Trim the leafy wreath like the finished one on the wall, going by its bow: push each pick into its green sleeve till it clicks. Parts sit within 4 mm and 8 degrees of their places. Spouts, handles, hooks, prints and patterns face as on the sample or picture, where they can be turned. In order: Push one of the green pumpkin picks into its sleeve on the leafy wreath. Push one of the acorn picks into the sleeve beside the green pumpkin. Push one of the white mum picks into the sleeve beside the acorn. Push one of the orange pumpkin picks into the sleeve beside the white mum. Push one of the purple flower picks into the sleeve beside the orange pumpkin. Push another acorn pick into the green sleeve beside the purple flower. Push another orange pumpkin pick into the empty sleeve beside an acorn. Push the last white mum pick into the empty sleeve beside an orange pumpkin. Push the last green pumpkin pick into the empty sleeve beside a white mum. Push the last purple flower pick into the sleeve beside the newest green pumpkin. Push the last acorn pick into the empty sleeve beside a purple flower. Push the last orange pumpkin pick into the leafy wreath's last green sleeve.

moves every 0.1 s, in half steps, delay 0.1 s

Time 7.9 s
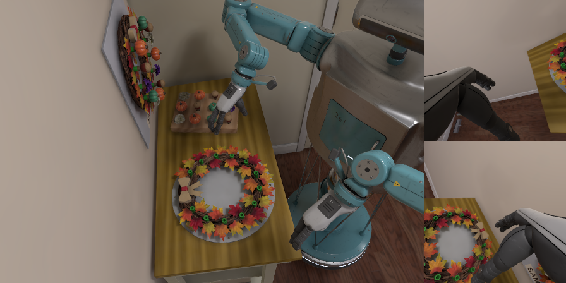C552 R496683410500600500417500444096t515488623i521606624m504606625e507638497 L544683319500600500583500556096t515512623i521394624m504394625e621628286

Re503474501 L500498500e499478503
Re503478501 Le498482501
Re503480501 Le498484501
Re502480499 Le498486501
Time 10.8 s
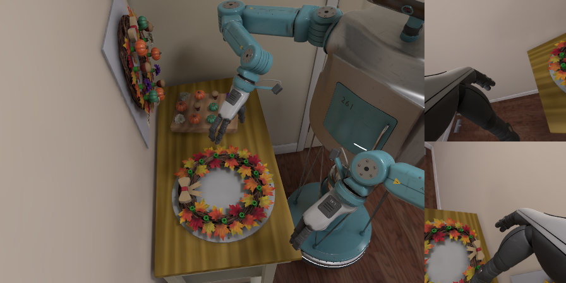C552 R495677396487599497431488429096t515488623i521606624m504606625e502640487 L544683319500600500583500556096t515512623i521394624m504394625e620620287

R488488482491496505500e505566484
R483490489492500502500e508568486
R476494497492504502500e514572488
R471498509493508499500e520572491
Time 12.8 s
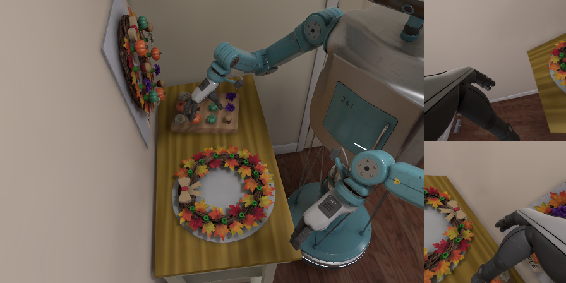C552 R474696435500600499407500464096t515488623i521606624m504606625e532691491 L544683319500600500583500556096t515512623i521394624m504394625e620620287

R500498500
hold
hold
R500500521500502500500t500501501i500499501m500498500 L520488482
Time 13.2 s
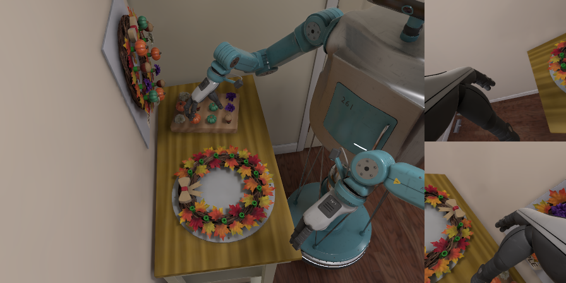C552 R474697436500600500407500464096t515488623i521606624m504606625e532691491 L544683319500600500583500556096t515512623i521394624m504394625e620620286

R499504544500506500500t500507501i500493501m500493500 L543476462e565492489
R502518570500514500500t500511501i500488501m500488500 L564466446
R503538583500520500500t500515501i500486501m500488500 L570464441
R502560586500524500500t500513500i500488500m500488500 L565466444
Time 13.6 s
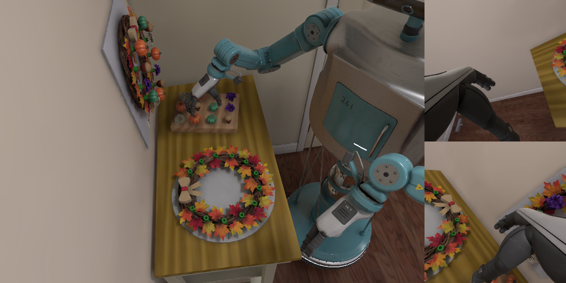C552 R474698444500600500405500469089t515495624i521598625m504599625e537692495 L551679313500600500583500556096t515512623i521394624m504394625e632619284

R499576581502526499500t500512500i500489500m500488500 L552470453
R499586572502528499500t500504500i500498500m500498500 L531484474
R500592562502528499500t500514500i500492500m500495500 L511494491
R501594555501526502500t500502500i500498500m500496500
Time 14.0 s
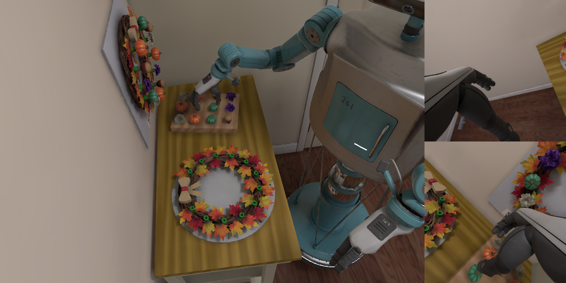C552 R474713460500600500401500487062t515509624i521585626m504586625e553696500 L562673303500600500583500556096t515512623i521394624m504394625e649622284

R500592550501522502500t500508500i500495500m500496500 L497500499
R501576538500516500500t500496500i500501500m500498500
R501554527500510500500t500497500
R501528513
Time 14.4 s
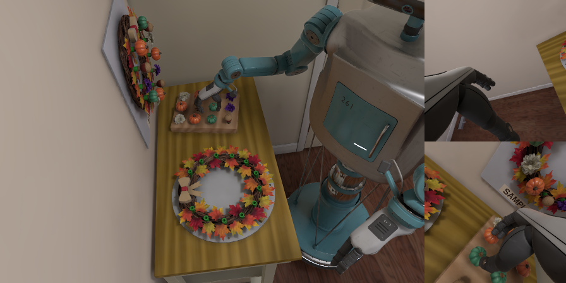C552 R474731471500600500400500502052t515515625i521581626m504583625e564700498 L562673303500600500583500556096t515512623i521394624m504394625e649622284

R500510504
hold
hold
R499518498
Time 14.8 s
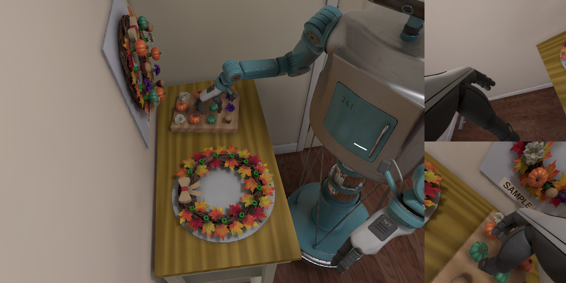C552 R474735472500600500400500504056t515512625i521582626m504583625e566700497 L562673303500600500583500556096t515512623i521394624m504394625e649622284

R498536497
R498544497500502500500
R499540498t500503500i500498500m500497500
R500532500t500505500i500492500m500491500
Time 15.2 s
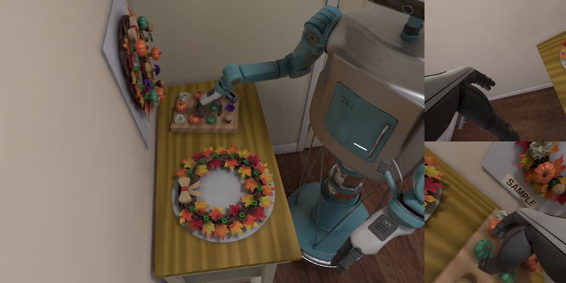C552 R474740472500600500400500505056t515512625i521582626m504583625e567701495 L562673303500600500583500556096t515512623i521394624m504394625e649622284

R500524500i500493500m500495500
Rt500504500i500495500m500495500
R500504500t500504500i500496500m500496500
Rt500504500
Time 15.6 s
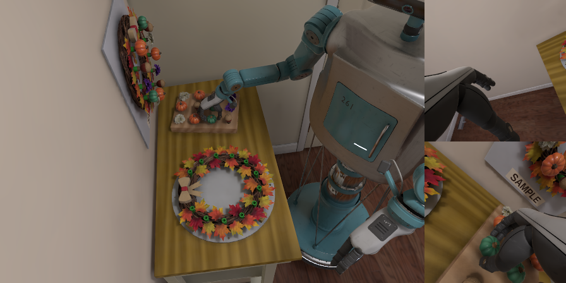C552 R474746472500600500400500505045t515516625i521575626m504576625e567702494 L562673303500600500583500556096t515512623i521394624m504394625e649622284

Rt500504500
Rt500507499i500494499m500498499
Rt501514497i500490497m500496498
Rt501515497i500489498m500495499
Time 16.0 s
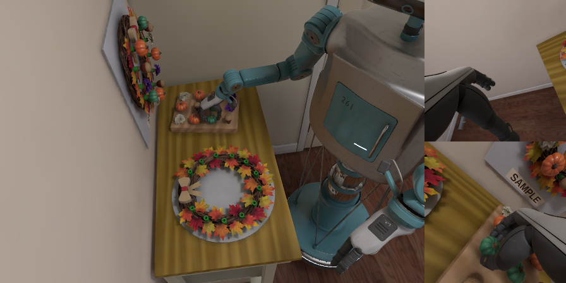C552 R474746472500600500400500505038t515519625i521572626m504573625e567702494 L562673303500600500583500556096t515512623i521394624m504394625e649622284

R500490500t501512498i499491498m500495499
R500472500t501511498
R499444498500496500500t500509498i499492498m500496499
R499416494500492500500t500508499i500493499
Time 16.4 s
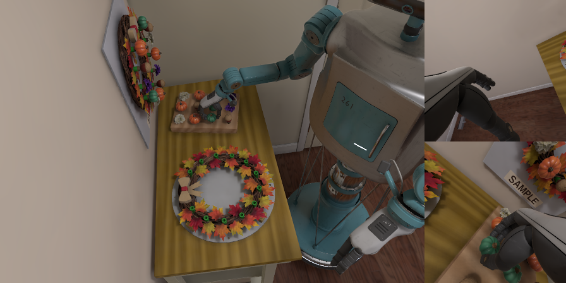C552 R474742472500600500400500505037t515520624i521572625m504572625e567702495 L562673303500600500583500556096t515512623i521394624m504394625e649622284

R495404482500486500500t500507499i500495499m500497499
R488404461500480500500
R479424436502476499500m500498500
R472454413502472499500t500507499
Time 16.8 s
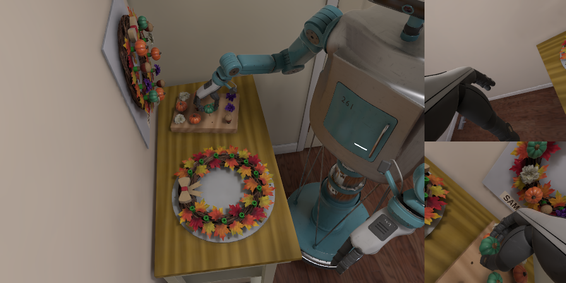C552 R472723466499600500400499494038t515519624i521571625m504572625e560698499 L562673303500600500583500556096t515512623i521394624m504394625e649622284

R469480398499470498500
R466494393497468499500
R466498393498468501500i500496499
R468500392498468501500t500506499
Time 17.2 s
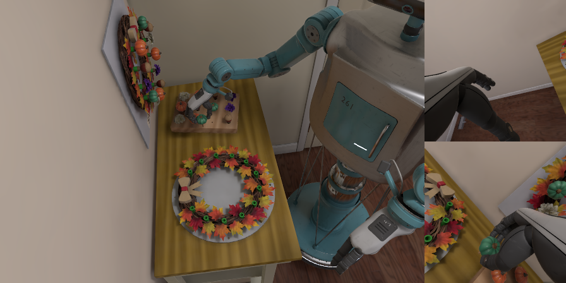C552 R466719446500600500404500472038t515519624i521571625m504572625e545697494 L562673303500600500583500556096t515512623i521394624m504394625e649622284

R468500392500468500500
R467500390500468500500
R466500393498472501500t500508499
R467502395498476501500i500495500
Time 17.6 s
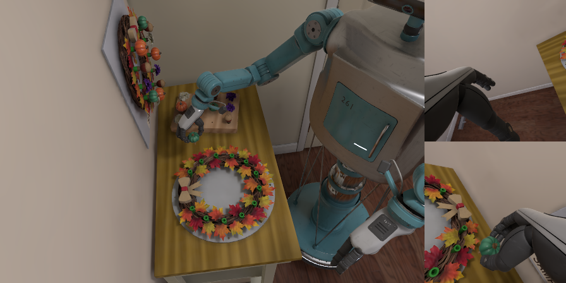C552 R459719423501600501413501451038t515519624i521571625m504572626e532695482 L562673303500600500583500556096t515512623i521394624m504394625e649622284

R473504410498482501500
R480508431498488501500
R488510458498492501500t500507499
Rt500505499i499496499
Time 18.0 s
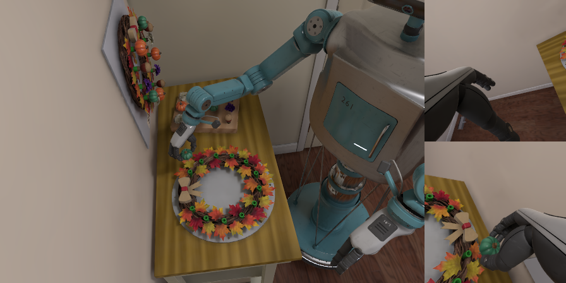C552 R453720406500600500419501441038t515519624i522572626m504572626e523693468 L562673303500600500583500556096t515512623i521394624m504394625e649622284

Ri499497499
R500500500t500504499m501498499
Rt500504500
R500504500t501507499i500496499
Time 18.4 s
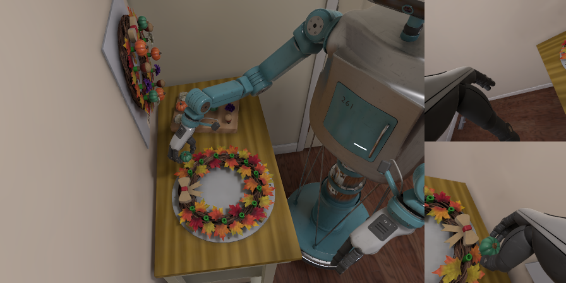C552 R453721405500600500420500441039t515518624i521572625m504572625e523693467 L562673303500600500583500556096t515512623i521394624m504394625e649622284

R500520500t501509499i500495499m500498499
R497540499t501510499
R499556498499500503500m500497499
R500562500t501511498i500493499m500496499
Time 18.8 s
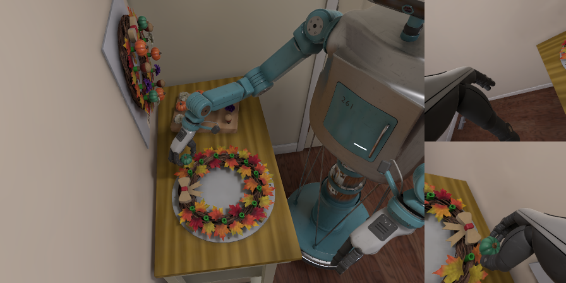C552 R453726405500600500420500441038t515519624i521571625m504572625e524694466 L562673303500600500583500556096t515512623i521394624m504394625e649622284

R500558500t501518496i500488497m500494498
R500548500t502524494i499484496m500492498
R500536500t502529492i499481495m500490497
R500528500t502529491i499481494m500490497
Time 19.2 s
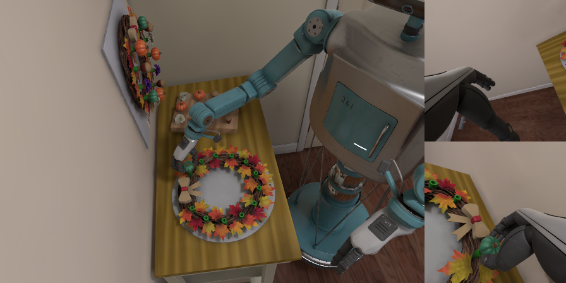C552 R453737405499600500420499441036t515520624i521571625m504572625e527696466 L562673303500600500583500556096t515512623i521394624m504394625e649622284

R501526502502500499500t502530491i499480494m501489497
R505526504503500496500
R507528505
R508532507504500495500
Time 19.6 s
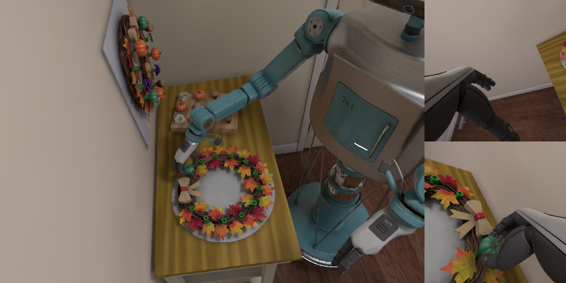C552 R453740405499600500420499441035t515521624i521571625m504571625e528697465 L562673303500600500583500556096t515512623i521394624m504394625e649622284

R508532507
hold
R508532507
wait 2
R504514503501500497500
R500498500499500498500
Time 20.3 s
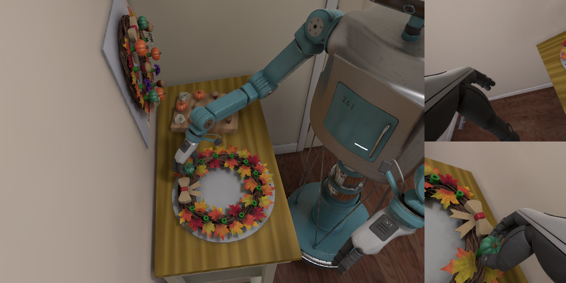C552 R453740405499600500420499441035t515521624i521571625m504571625e528697465 L562673303500600500583500556096t515512623i521394624m504394625e649622284

R500492500
R500488500500500500500
hold
hold
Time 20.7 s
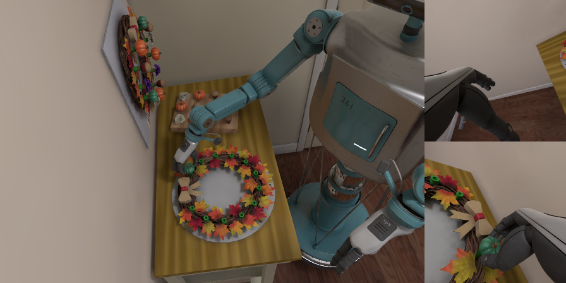C552 R453740405500600500419499441035t515520624i521570625m504571625e528697466 L562673303500600500583500556096t515512623i521394624m504394625e649622284

hold
hold
R500502500
R500504500t502523494i499485496m500492498
R500504500t500508499i500495499m500497499
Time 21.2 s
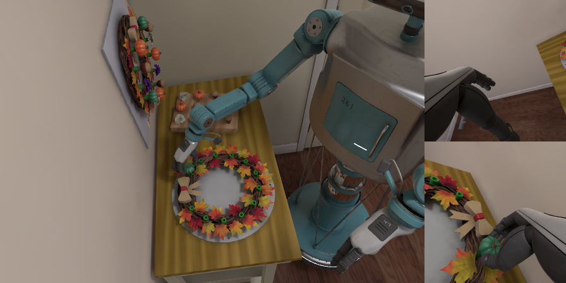C552 R453739405499600500419499441035t515520624i521570625m504571625e528697466 L562673303500600500583500556096t515512623i521394624m504394625e649622284

Rt500499500i500501500m500501500
Rt500499500i500501500
Rt500499500i500502500m500502500
Rt500498500i500502500m500502500
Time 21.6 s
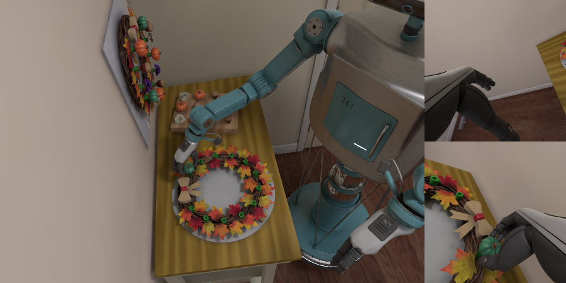C552 R453740405499600500419499441040t515518624i521572625m504573625e528697465 L562673303500600500583500556096t515512623i521394624m504394625e649622284

Rt500497500i500503500m500503500
Ri500502500
R500498500i500503500m500503500
R500480500t500499500i500503500m500503500
R500454504500502500500
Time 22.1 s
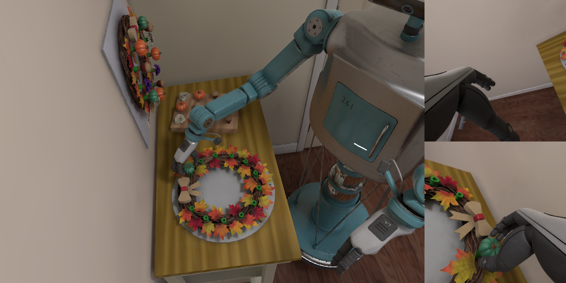C552 R453739405499600500420499441046t515515624i522576625m504577626e528697465 L562673303500600500583500556096t515512623i521394624m504394625e649622284

R501430527500510500500
R501418552500516500500t500502500i500499500m500499500
R503422576500522500500
R505432591500526500500
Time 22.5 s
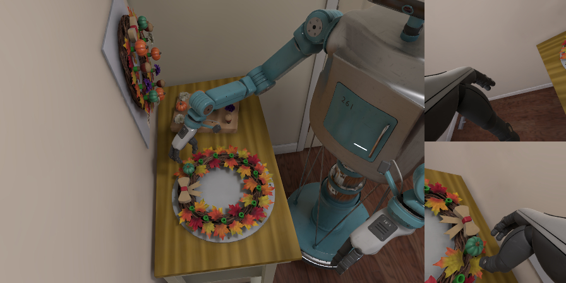C552 R453724412499600499415499447047t515516624i522577625m504578626e527695470 L562673303500600500583500556096t515512623i521394624m504394625e649622284

R506444602501530497500
R505454607501532497500
R504466610502534499500
R506478613502534499500e530498550
